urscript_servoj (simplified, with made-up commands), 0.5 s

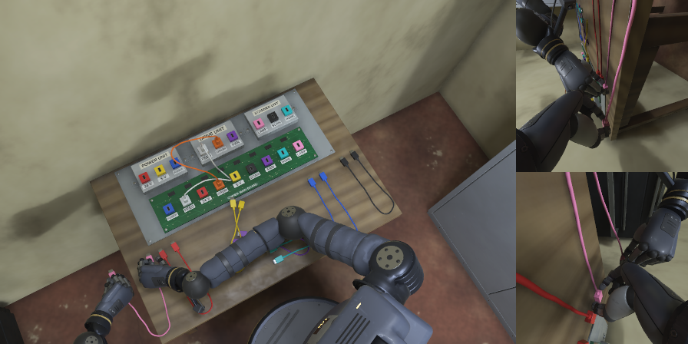R joints 54 2 -78 81 1 -65 7, 610 99 13, 65 -37 -67, 49 87 -1, 14, tips 15 26 125, 15 67 125, 6 43 74, -10 40 66, -21 39 60. L joints 46 44 -47 75 114 -52 -135, 653 197 47, 76 -33 -56, 40 92 0, 4, tips 15 -33 124, 16 -58 125, 7 -45 63, -10 -42 56, -22 -41 51. Torso joints 663. Base. Camera 230 141 1489, 19 -29 -94, -79 -61 3
right: servoj([0.9372, 0.0403, -1.3566, 1.4136, 0.0121, -1.1365, 0.1177])
right: rq_move(218)
right: set_thumb([0.015, 0.026, 0.125])
right: set_index([0.015, 0.067, 0.125])
right: set_middle([0.006, 0.043, 0.074])
right: set_ring([-0.010, 0.040, 0.066])
right: set_little([-0.021, 0.039, 0.060])
left: servoj([0.7948, 0.7652, -0.8199, 1.3172, 1.9895, -0.9047, -2.3535])
left: rq_move(245)
left: set_thumb([0.015, -0.033, 0.124])
left: set_index([0.016, -0.058, 0.125])
left: set_middle([0.007, -0.045, 0.063])
left: set_ring([-0.010, -0.042, 0.056])
left: set_little([-0.022, -0.041, 0.051])
set_torso([0.663])
set_base([0.000, 0.000, 0.0000])

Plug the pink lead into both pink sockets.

right: servoj([0.9371, 0.0406, -1.3568, 1.4136, 0.0119, -1.1350, 0.1175])
right: rq_move(245)
right: set_thumb([0.015, 0.034, 0.125])
right: set_index([0.015, 0.060, 0.125])
right: set_ring([-0.010, 0.040, 0.065])
left: rq_move(255)
left: set_thumb([0.020, -0.067, 0.107])
left: set_index([0.023, -0.026, 0.107])
left: set_ring([-0.011, -0.042, 0.056])
left: set_little([-0.021, -0.041, 0.051])
set_base([0.000, 0.000, -0.0003])
